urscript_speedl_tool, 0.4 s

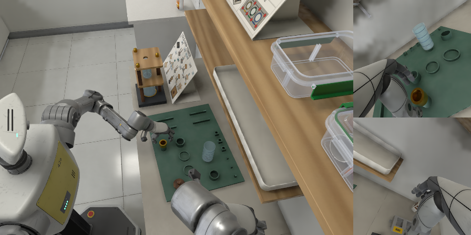R 146 671 173, 0 100 0, 100 0 1, 104, tips 9 -10 133, 25 112 135, 7 113 135, -11 113 131. L -70 1102 719, 0 100 0, -95 0 -31, 65, tips 12 -11 134, 26 -92 135, 6 -91 135, -10 -44 71. Base. Camera 1200, 0 78 62, 100 0 0

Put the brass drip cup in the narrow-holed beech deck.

speedl(in_tool([0.000, -0.001, 0.000, 0.00, 0.00, 0.00]), a=5) # right
rq_move(0) # right
set_thumb([0.000, 0.000, 0.000]) # right
set_index([0.000, 0.000, 0.000]) # right
set_middle([0.000, 0.000, 0.000]) # right
set_ring([0.000, 0.000, 0.000]) # right
speedl(in_tool([-0.001, -0.002, 0.028, 0.00, 0.00, 0.02]), a=5) # left
rq_move(108) # left
set_thumb([0.001, -0.009, 0.000]) # left
set_index([0.000, 0.009, 0.000]) # left
set_middle([0.000, 0.009, 0.000]) # left
set_ring([0.000, 0.000, 0.000]) # left
set_base([0.000, 0.000, 0.000])
